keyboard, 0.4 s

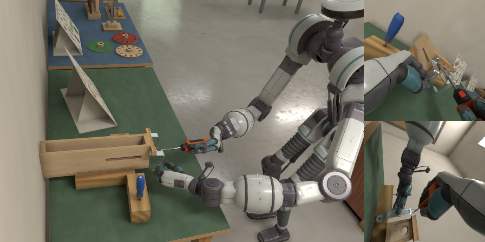R 159 926 1061, -93 8 -35, 27 -52 -81, 36, tips 15 31 152, 30 85 155, 6 90 154. L 50 994 1013, -34 29 89, 94 2 35, 2, tips 21 -45 153, 31 -67 155, 5 -68 154. Base. Camera 1888, 8 60 80, 99 -13 0

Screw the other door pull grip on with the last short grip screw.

R> d4 w1 x15 thumb -3 -1 0 L> x2 B -1 0 0.0
